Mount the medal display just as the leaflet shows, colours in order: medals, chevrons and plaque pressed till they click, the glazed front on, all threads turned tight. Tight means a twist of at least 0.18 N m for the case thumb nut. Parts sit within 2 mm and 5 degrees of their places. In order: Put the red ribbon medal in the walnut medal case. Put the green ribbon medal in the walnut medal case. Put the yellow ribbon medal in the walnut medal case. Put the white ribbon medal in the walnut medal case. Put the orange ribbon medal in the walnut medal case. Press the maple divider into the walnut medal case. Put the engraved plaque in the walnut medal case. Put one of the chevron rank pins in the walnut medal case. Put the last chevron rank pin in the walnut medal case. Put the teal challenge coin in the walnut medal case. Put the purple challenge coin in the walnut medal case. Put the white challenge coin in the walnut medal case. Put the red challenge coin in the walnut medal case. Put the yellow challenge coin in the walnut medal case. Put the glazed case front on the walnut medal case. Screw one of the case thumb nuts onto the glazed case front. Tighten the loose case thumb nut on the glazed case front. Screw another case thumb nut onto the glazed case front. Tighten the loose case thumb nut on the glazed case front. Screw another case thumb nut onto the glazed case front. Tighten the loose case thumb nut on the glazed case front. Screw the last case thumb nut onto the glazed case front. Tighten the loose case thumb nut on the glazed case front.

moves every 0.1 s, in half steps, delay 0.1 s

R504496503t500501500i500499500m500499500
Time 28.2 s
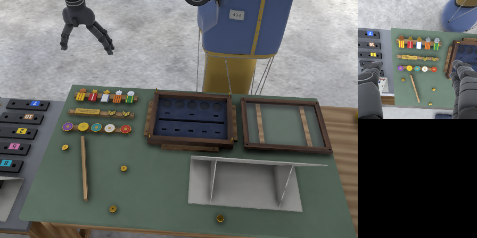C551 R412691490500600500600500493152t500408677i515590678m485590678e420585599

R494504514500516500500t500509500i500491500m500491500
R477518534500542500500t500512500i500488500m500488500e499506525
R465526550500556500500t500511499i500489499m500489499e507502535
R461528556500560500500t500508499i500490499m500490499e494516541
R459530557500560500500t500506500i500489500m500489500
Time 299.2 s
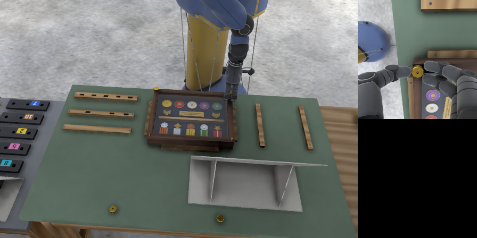C551 R560759494500600500486500401023t500476659i515522660m485522660e484598516

R502496504500506500500t500501500
R501498502500506500500i500495499m500495500
R501498502500512500500t500501499i500500499m500500499
R501496502500544500500t500504498i500499499m500499499
R501496502500576500500t500506497i500498498m500498498
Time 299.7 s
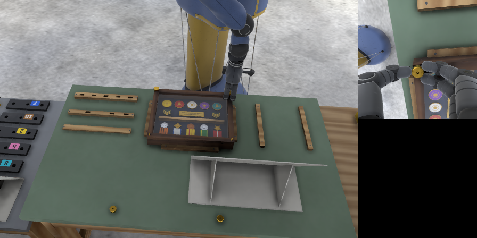C551 R560759494500600500476500403018t500477659i515518660m485518660e484598516

R501496502500590500500t500506497i500497498m500497498
R500498500498592501500t500506498i500496499m500496499
R502498499499594503500
R500496500501594502500t500506498
R499496498500592500500
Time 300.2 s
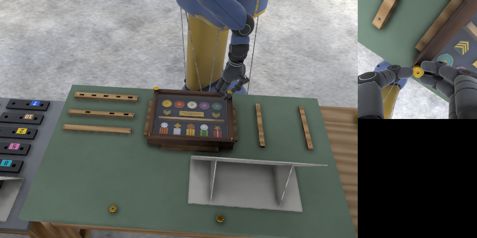C551 R560759494499600500410499456013t500480658i515516659m485516659e481602515

R499498498500592500500t500506497
R497498499500594500500
R497498499498594501500
R498498501499594503500
R496498502501594502500
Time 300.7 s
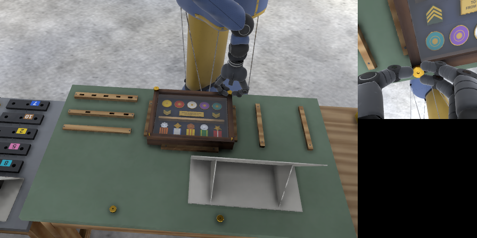C551 R560759494500600500409500542013t500480658i515515659m485516659e477606514

R496498502500592500500
R496498502500592500500
R496496502500592500500
R496496502501594502500
R496498505501594502500t500506498i500496499m500495498
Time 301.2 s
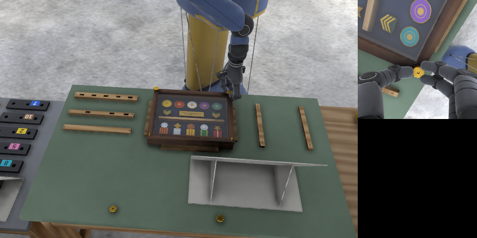C551 R560759494500600500476500597013t500481658i515516659m485516659e474610514

R497498504498592501500
R496498505498592501500
R496498506500594500500
R498498505500594500500m500496498
R498498505501592502500t500504497
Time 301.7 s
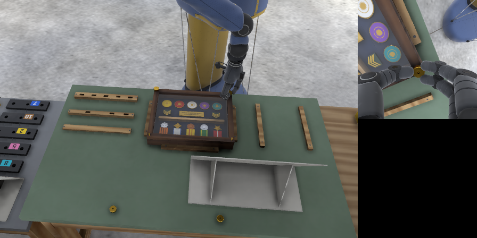C551 R559759494500600500562500579012t500481659i515516660m485516660e471613513

R498498505501592502500t500504498i500497498
R500498504500594500500
R501498506500592500500
R500498504500564500500
R502498504500526500500
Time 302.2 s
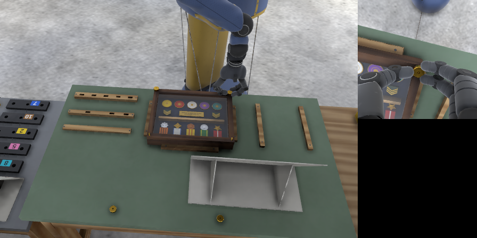C551 R559759494500600500600500505012t500481658i515516659m485516659e469616512

hold
hold
R502496504500498500500t500503499i500498500m500497499
R502496504500488500500t500501500i500499500m500499500
R501498502500456500500t500499500i500501500m500501500
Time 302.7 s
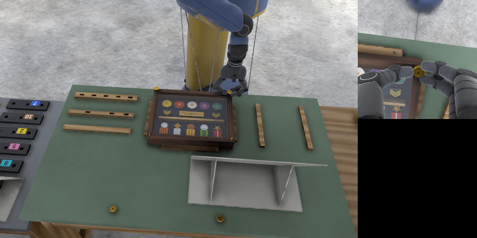C551 R559759494500600500600500501013t500481659i515516660m485516659e469616512

R501498502500424500500t500498500i500503500m500503500
R501498502499410498500t500496500i500504500m500504500
R501496502499408498500m500504500e498500501
R499496503497408499500t500497499i500502499m500503500
R501498502498408501500t500499499i500502499
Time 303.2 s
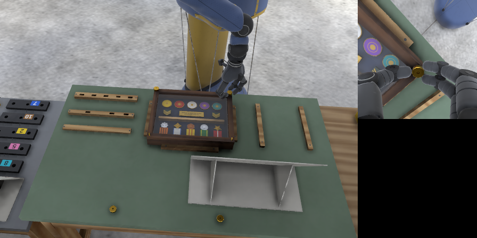C551 R559759494500600500572500569021t500476659i515520660m485521660e470614513

R501498502500408500500i500502500
R503496501500408500500
R501496502499406498500i500501501
R501496502499408498500
R501498502500408500500
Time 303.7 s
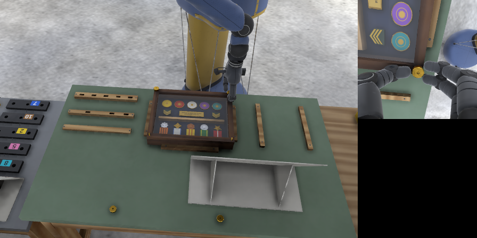C551 R559759494500600500492500600024t500476658i515522660m485522660e473611513

R502498504500408500500
R504496503499408498500
R502496504499408498500
R502498504500408500500
R502498504500408500500
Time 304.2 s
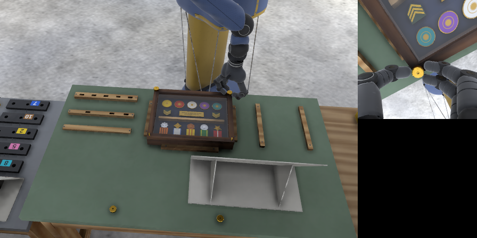C551 R560759494500600500417500556024t500476658i515522660m485522660e476607514

R501496502500420500500
R501496502499454498500
hold
R500498504500500500500
hold
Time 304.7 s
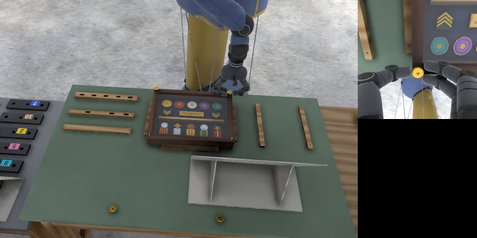C551 R560759494500600500401500512024t500476658i515522660m485522660e478605514

Rt500505500i500495500m500495500
R500498504500502500500
R500498504500504500500t500505500i500495500
R499498503500506500500t500498500i500495500m500495500
R499498503500508500500t500498500i500499500m500500501
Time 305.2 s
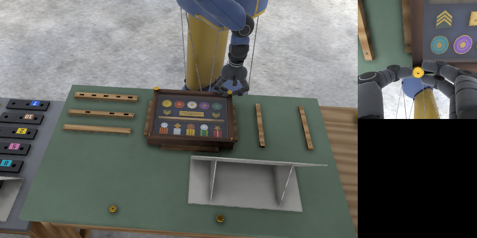C551 R560760494500600500401500515016t500479659i515518660m485518660e478605514

R499498503500510500500t500503498i500498499m500498499
R501498502500520500500t500511495i500495496m500494496
R501498502498542501500t500513494i500492496m500491495
R499496503498560501500t500511495i500493497m500492496
R499496503500566500500t500511494i500493496m500491495
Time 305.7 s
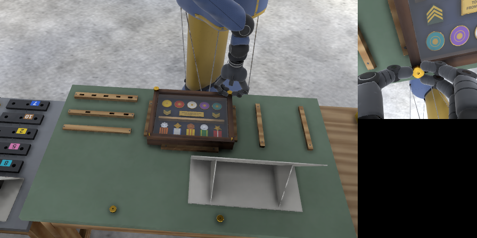C551 R560760494500600500408500539013t500480658i515515659m485516659e478606514

R497496504500568500500t500513493i500492496m500490495
R497496504500568500500
R500496504500568500500t500512494
R500496504500568500500t500513493m500489494
R500496504501568502500
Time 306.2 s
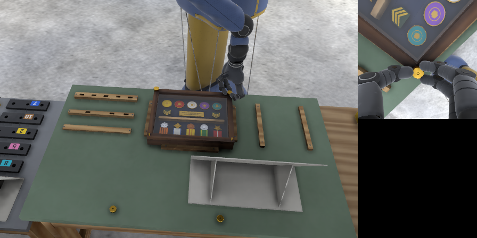C551 R560760494500600500450500587011t500481657i515513658m485516659e475609514

R501496506499568503500i500495497
R501496506498568501500
R501496506500570500500
R501496506500570500500
R501496506498568501500
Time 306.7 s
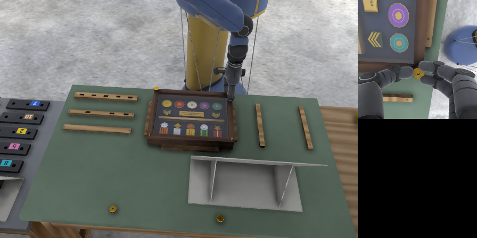C551 R559760494500600500513500599011t500481657i515512658m485516659e473611513

R501496506498560501500
R503496505500534500500
R505496504500512500500i500498499m500487494
hold
Rt500514493i500497499m500483493
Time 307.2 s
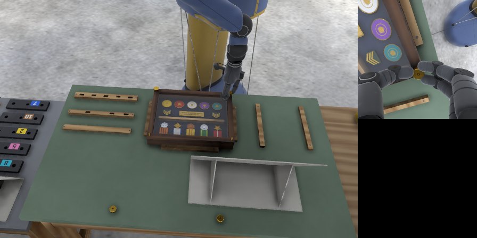C551 R559760494500600500546500589010t500481657i515510657m485518659e471613513

R505494504500508500500
R505494504500532500500
R505496504499546503500
R505496502499530503500
R505496502500510500500
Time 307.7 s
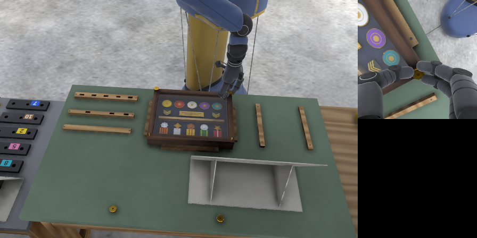C551 R559760495500600500564500576009t500482658i515507657m485518660e471613513

Ri500501501m500482491
hold
Rt500509495m500488494
Rt500502499i500500499m500497499
R505494502t500499500i500501499m500501500
R504492500t500498500i500503500m500502500
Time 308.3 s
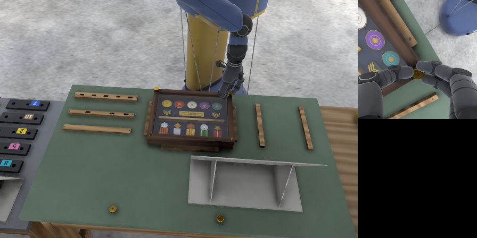C551 R559760495500600500566500575010t500481658i515507657m485519661e470614513

R504490500t500497500i500505500m500503500
Rt500495500i500508501m500504500
Rt500494500i500515502m500505499
Rt500497500i500518503m500502499
Ri500512502
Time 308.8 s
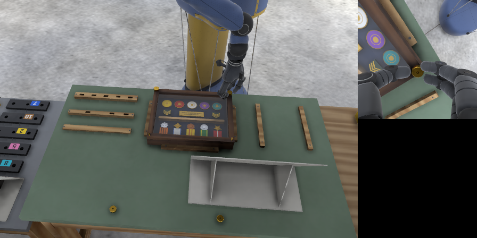C551 R559759494500600500566500575025t500474658i515519658m485525660e471613513

R499498503500496500500t500502500i500501501m500497500
R500500504500486500500
R502500504498470501500m500498500
R501500502498446501500
R501498502500428500500
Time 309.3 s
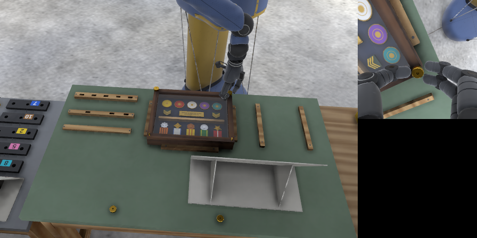C551 R559759494499600500552501585025t500476658i515523660m485523660e472612513

R503496501501422497500e496504502
R501496502499420498500
R499496503500420500500
R502496504500430500500
R504498503500462500500
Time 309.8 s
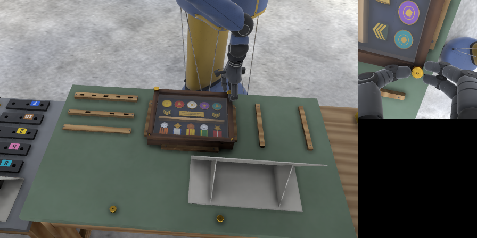C551 R559759494500600500480500598025t500476658i515523660m485523660e473610513

R501498502
hold
R499496503499500498500
hold
hold
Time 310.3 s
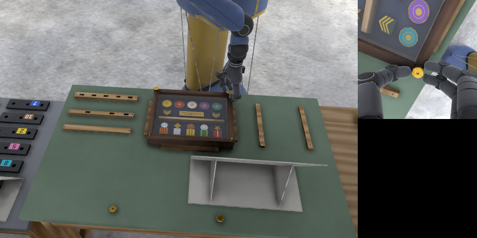C551 R559759494500600500470500595025t500476658i515523660m485523660e474610514

R504498503500502500500t500504500i500495500m500495500
R506498504500504500500
R504498503498506501500i500495500m500495500
R500496504498508501500t500498500i500495500m500495500
R500496504500510500500t500497500i500501500m500495500
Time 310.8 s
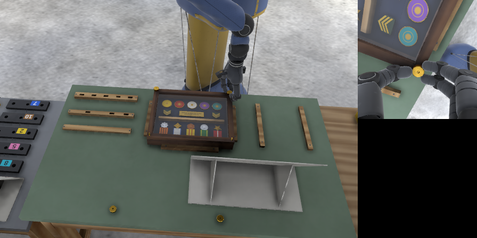C551 R560759494500600500473500596017t500478658i515518660m485518660e474609513

R499498503500514500500i500501500m500495500
R501498502500532500500t500506498i500496498m500497498
R501498502500550500500t500511495i500491496m500494496
R499498503501556502500t500513494i500490495m500492495
R499496503501558502500t500512494i500491495m500492495
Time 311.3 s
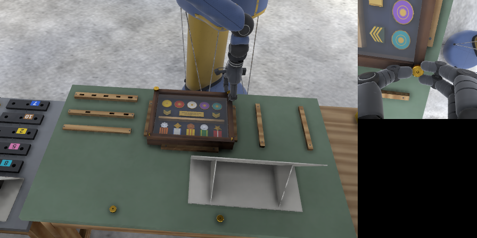C551 R560760494500600500503500600012t500480657i515515659m485513659e473611513

R500496504500558500500t500512494i500491496m500491495
R500496504500554500500
R501496506500534500500
Rm500488494
hold
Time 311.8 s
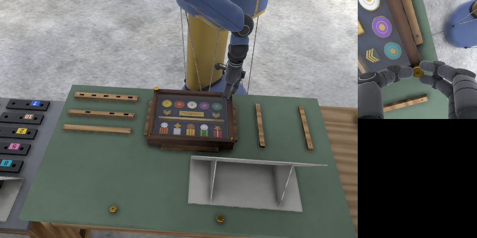C551 R560760494500600500544500590011t500480657i515513659m485515659e472612513

hold
R503496505500530500500
R501496506498552501500
R503496505498538501500
hold
hold
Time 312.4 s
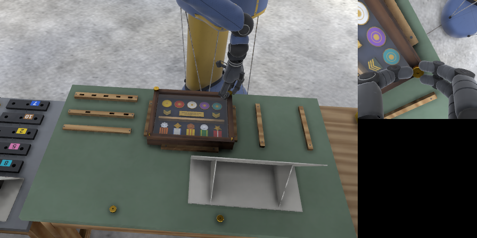C551 R559759494500600499564501577011t500480657i515512659m485516660e472613513

R503498505502528499500
R503498505502552499500
R504496503500538500500
Ri500498498m500486493
hold
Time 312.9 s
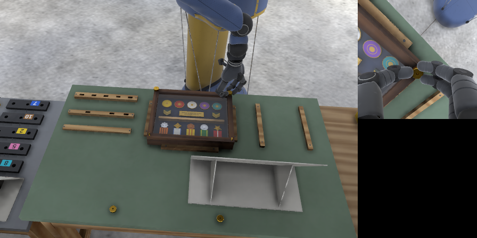C551 R559759495500600500581500559010t500480657i515509657m485517660e470614513

hold
R504496500t500506497i500500499m500493497
R504494500t500499500i500499500m500499500
R504492500t500498500i500501500m500501500
R504490500t500498500i500503500m500502500
R501480497t500497500i500505500m500503499
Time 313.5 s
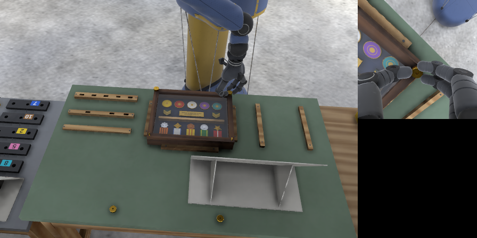C551 R560759495500600500581500558014t500478658i515509657m485518660e470614513

R494468496t500494501i500512501m500506500
R477458494t500497501i500514501
R457456491500498500500i500509502
R435466484500488500500t500501500
R423478481501478502500
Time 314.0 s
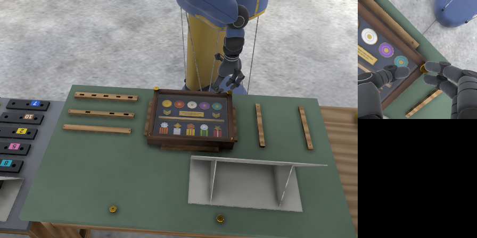C551 R552750492501600500580499560028t500474658i515524659m485524660e462613519

R418486479499474503500
R419492478499472503500e447510545
R417496478499470503500e475464551
R409494477499470503500e481454555
R404492475499470503500e469476554
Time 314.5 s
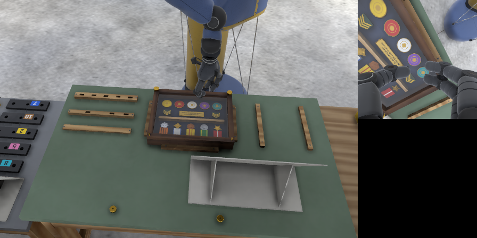C551 R529748486501600500562499578027t500474658i515524660m485524660e445615533

R401496474498468501500e467488550
R401496474498468501500
R402494476499470503500
R404494475499470503500
R404492475499470503500
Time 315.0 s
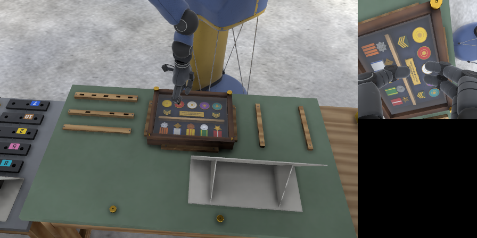C551 R502748478501600501536499593027t500474658i515524660m485524660e437609548

R406494474498470501500
R404494475498470501500
R405494477498470501500e504480516
R405494477498468501500e507482510
R404494475498468501500e505490506
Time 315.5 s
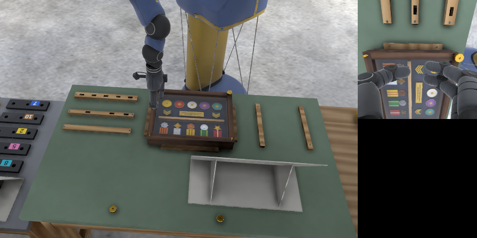C551 R475747471501600501507499600027t500474658i515524660m485524660e436603556

R404494475498470501500e503496501
R404494475499470503500
R404494475498470501500
R404494475498470501500
R403494478498470501500
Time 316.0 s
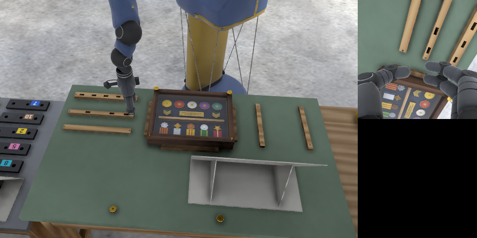C551 R448746463501600501478500597027t500474658i515524660m485524660e438599557

R405494477498470501500
R405494477498470501500
R412494478499474503500
R428496483
R454496490
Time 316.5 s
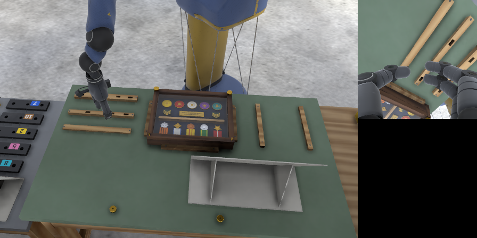C551 R422746456500600501453499588027t500474658i515524660m485524660e441600553

R479496499
R496494502498500501500
hold
hold
R502498504
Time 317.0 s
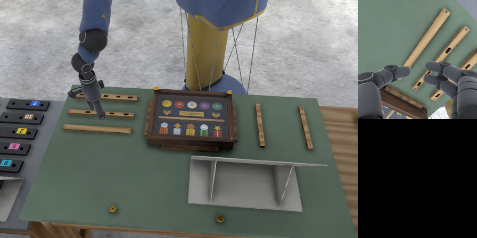C551 R418745455500600500453500588027t500474658i515524660m485524660e440601552

hold
R502498504
hold
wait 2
R501496502 B505499503
B515498508
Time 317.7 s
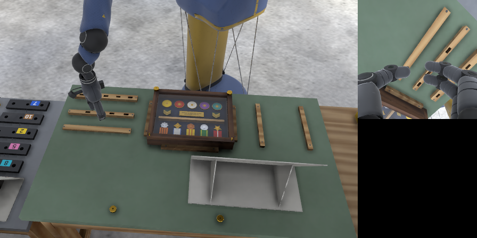C551 R418746455500600500453500588027t500474658i515524660m485524660e440601552

B527496512
B537495517
B545494521
B552493524
B555493525
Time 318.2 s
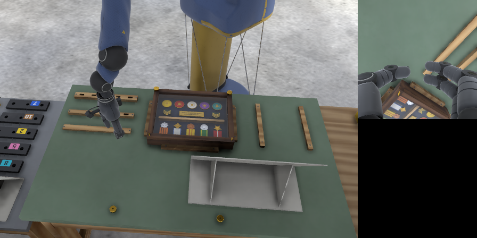C551 R441746428500600500447500585027t500474658i515524660m485524660e455601530

B555493525
B553493525
B549494523
B541495520
B531495515
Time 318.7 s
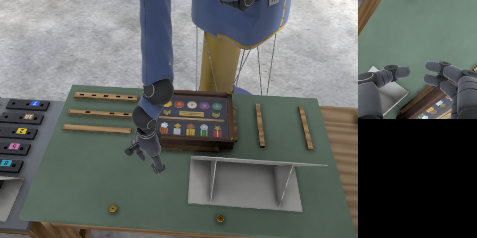C551 R478746392500600501440499580027t500474658i515524660m485524660e483601494

B520497510
B509499504
hold
hold
hold
